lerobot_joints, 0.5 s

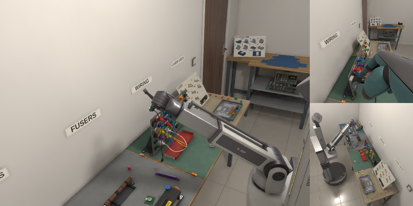R joints -14 123 171 -53 -103 112, 681 -15 1315, 62 -19 -76, -29 -96 0, 0, tips 17 34 123, 16 60 122, 7 33 72, -8 29 65, -18 31 57. Torso joints 601. Base. Camera 227 1036 1964, 34 -81 -47, -93 -35 -6
{"j1.pos": -14.0, "j2.pos": 123.1, "j3.pos": 171.1, "j4.pos": -53.3, "j5.pos": -102.7, "j6.pos": 112.2, "grip.pos": 0, "thumb_x.pos": 17.3, "thumb_y.pos": 33.6, "thumb_z.pos": 122.7, "index_x.pos": 16.0, "index_y.pos": 60.3, "index_z.pos": 121.9, "middle_x.pos": 6.8, "middle_y.pos": 32.6, "middle_z.pos": 72.1, "ring_x.pos": -8.2, "ring_y.pos": 29.4, "ring_z.pos": 64.7, "little_x.pos": -17.5, "little_y.pos": 30.7, "little_z.pos": 57.4, "t1.pos": 601.4, "forward.pos": 0.0, "left.pos": 0.0, "turn_left.pos": 0.0}

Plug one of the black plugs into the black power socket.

{"j1.pos": -14.0, "j2.pos": 123.1, "j3.pos": 171.0, "j4.pos": -53.4, "j5.pos": -102.7, "j6.pos": 112.2, "grip.pos": 0, "thumb_x.pos": 17.5, "thumb_y.pos": 41.4, "thumb_z.pos": 120.4, "index_x.pos": 16.1, "index_y.pos": 54.8, "index_z.pos": 120.8, "middle_x.pos": 6.8, "middle_y.pos": 32.6, "middle_z.pos": 71.7, "ring_x.pos": -8.3, "ring_y.pos": 28.9, "ring_z.pos": 62.9, "little_x.pos": -16.8, "little_y.pos": 30.7, "little_z.pos": 58.5, "t1.pos": 601.4, "forward.pos": 0.0, "left.pos": 0.0, "turn_left.pos": 0.0}
